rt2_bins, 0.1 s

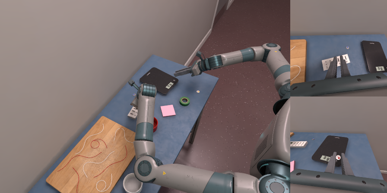R 675 -366 74, 79 17 -58, 7 -98 -19, 19. L 773 -25 95, 48 -28 -83, -5 -95 29, 12. Base. Camera 308 614 1049, 35 -55 -76, -86 -51 -2

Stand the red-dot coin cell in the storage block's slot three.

0 129 144 133 134 122 137 224 126 123 132 118 136 122 230 128 128 128
